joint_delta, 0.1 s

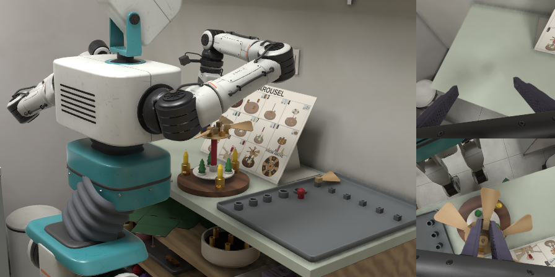R joints 107 5 -89 87 113 -91 -66, 380 59 188, -9 6 -99, 52 85 0, 19. L joints -18 64 47 133 -114 103 -142, 371 474 159, 47 17 -87, 34 -94 0, 128. Torso joints 305. Base. Camera -683 -1168 618, 64 72 -28, 75 -66 2

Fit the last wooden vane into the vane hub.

R507499499498505499499508 L500499500500499500500500 B500500500
